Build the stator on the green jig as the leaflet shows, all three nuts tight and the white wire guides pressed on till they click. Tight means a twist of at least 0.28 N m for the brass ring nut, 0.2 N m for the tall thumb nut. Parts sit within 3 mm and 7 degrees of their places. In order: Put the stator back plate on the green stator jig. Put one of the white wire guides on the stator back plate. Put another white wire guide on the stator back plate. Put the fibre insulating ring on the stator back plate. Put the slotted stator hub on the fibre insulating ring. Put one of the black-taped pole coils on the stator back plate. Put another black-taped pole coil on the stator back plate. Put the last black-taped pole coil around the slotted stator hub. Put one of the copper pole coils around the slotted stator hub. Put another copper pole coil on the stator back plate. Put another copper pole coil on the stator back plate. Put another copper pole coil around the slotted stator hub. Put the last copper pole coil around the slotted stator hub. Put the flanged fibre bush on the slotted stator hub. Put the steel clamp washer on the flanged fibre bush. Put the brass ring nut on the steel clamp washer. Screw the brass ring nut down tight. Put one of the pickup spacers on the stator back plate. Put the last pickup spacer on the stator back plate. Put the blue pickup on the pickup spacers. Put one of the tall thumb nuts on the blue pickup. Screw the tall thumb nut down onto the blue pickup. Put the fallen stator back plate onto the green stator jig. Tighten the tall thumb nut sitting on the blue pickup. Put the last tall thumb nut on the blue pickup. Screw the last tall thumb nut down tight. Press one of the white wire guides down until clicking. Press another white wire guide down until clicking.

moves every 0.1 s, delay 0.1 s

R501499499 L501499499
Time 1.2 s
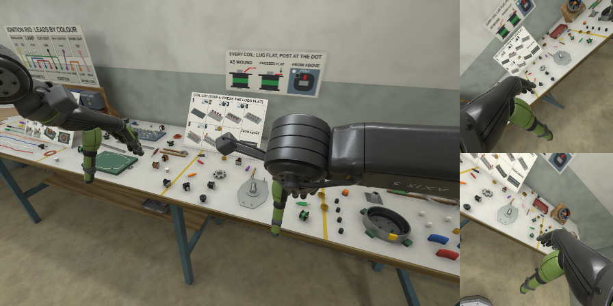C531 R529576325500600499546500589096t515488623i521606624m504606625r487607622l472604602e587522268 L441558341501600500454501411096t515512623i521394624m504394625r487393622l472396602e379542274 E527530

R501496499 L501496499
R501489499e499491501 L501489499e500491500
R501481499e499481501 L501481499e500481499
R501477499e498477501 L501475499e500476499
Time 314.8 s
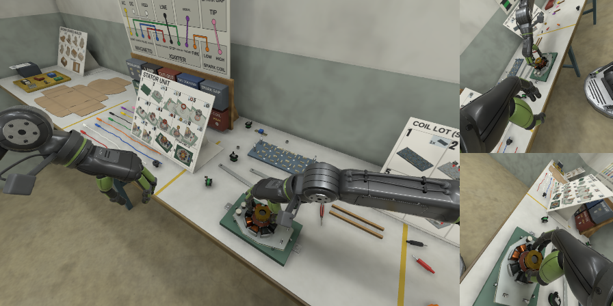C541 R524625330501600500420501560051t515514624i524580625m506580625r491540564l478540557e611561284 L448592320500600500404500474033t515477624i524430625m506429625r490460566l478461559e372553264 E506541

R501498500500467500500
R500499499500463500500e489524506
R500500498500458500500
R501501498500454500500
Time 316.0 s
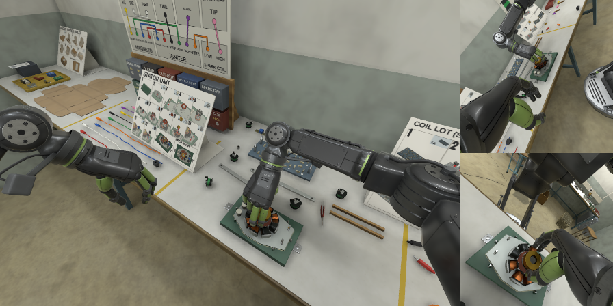C541 R525625329499600500453499411050t515514624i524580625m506579625r490540566l479539560e585567301 L448592319500600500404500474033t515477624i524430625m506429625r490460566l478461559e372553264 E506541

hold
R501500499501477500500t500502500i500498500m500498500
R501500499501458500500t500505500i500495500m500495500e466494512
R499499499500472499500
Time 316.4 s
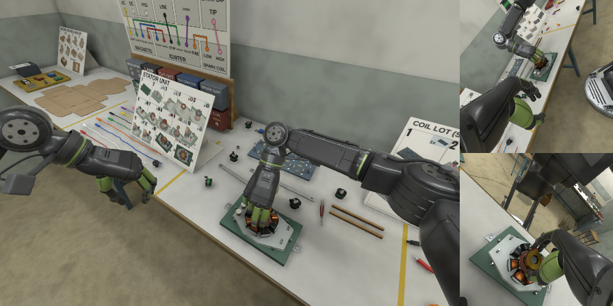C541 R525625329499600500466500406049t515515624i524579625m506579625r490540566l479539560e581567302 L448591320500600500404500474033t515477624i524430625m506429625r490460566l478461559e371553264 E506541

R500498499500498499500t500499500i500496500m500495500
R502499498500525500500t500499500i500496500m500496500
R502499499500545501500i500496500m500496500e535505488
R502499500500553501500i500496500m500496500
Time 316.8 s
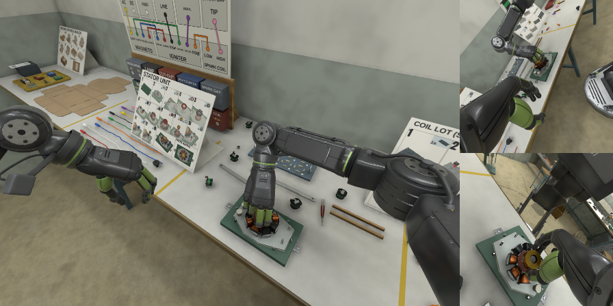C541 R525625329500600500474500404042t515515624i524573625m506572625r490540566l479539560e580566302 L448592319500600500404500474033t515477624i524430625m506429625r490460566l478461559e372553264 E506541

R501498500500554501500i500496500m500496500
R500498500500554501500t500502500i500501500m500499500e543499477
R500498501500554501500t500509499i499498499m500496498r500501499l500500499
R501498501500550501500t501515498i499495499m500494498r500500497l500500497
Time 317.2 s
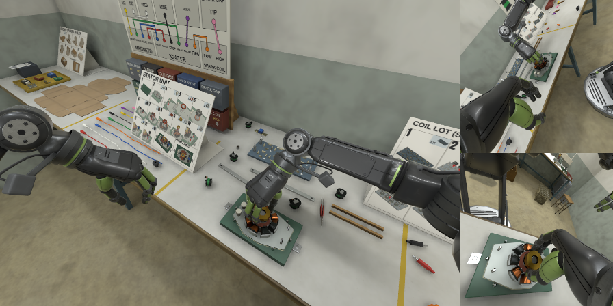C541 R524625329501600500412501452040t515516624i524570625m506571626r490540566l479539560e598567294 L448591320500600500404500474033t515477624i524430625m506429625r490460566l478461559e372553264 E506541

R501498501500545501500t501517497i499492499m499491497l501500497e525485483 L501499499
R501498500500541501500t502516497r500500497
R501498500501536502500t502517497i498490498m500490497r500500497l501501498
R501498499501533501500l501500498
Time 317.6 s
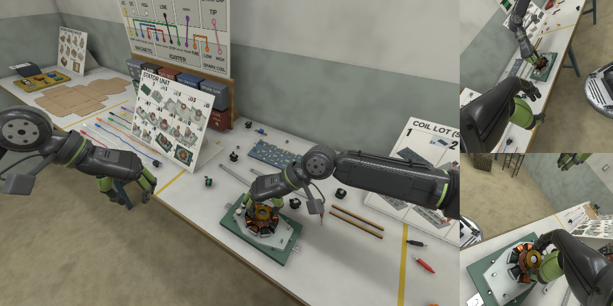C541 R524625330501600499402501520036t514519624i524571625m506571625r490540563l479539557e609561287 L448592320500600500404500474033t515477624i524430625m506429625r490460566l478461559e372553264 E506541

R501498499500534501500t502514498i499491498m500492498r500500497l500500498e504505495
R501499499499535501500t502515497m500491497l500500498
R501499499499536501500t502517497i498490498m500490497r500501497l500500498
R501499499500538500500l500501498
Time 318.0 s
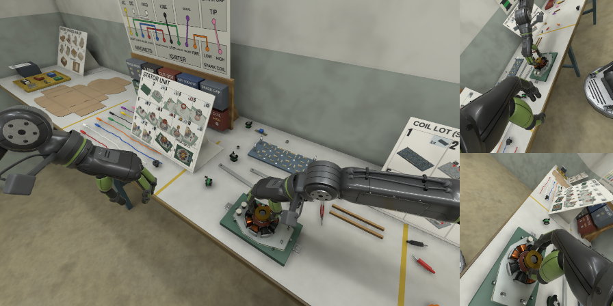C541 R524625330500600500425501566036t514519624i525570625m506571625r490540559l479540554e612562284 L448592320500600500404500474033t515477624i524430625m506429625r490460566l478461559e372553264 E506541

R501499499500545500500r500501498
R501500499499552500500t503517497r500501499l500501499e472519519
R501500498499555500500
R501500498500547500500t502511498i499494498m500494498e463514521
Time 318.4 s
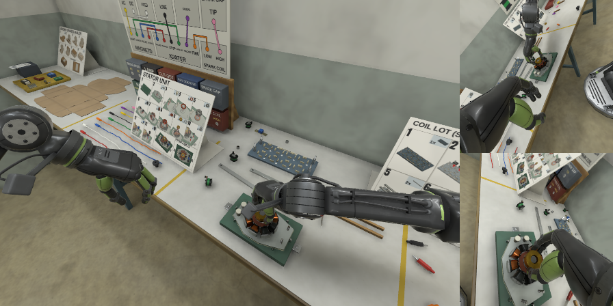C541 R525625330500600499482500598036t514519624i524570626m506570625r490541557l478541552e605570288 L448591320500600500404500474033t515477624i524430625m506429625r490460566l478461559e372553264 E506541

Rt500503500i500499500m500499500
R501499498500497499500t500499500i500502500m500502500
R501499498500471499500t501497500i500504500m500504500
R500500498500453499500t500494500i500508500m500508500r500499501l500499501
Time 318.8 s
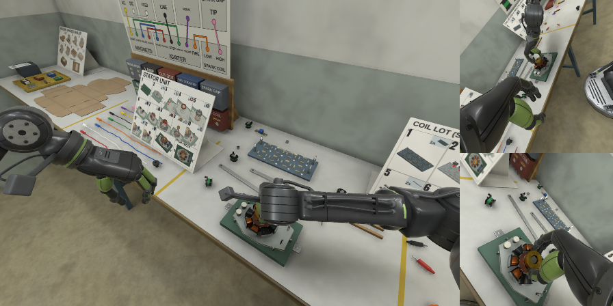C541 R525625330500600501519500598039t514518625i524572626m506572626r490541557l478541552e597573293 L448592320500600500404500474033t515477624i524430625m506429625r490460566l478461559e372553264 E506541

R500499498500447499500t500494500m500507500r500499504l501498503e533480480
R500499499500448499500t500498500m500504500l501498506e525472486
R501498499500455500500t501501500r500500506
R501498499501462501500l500500503
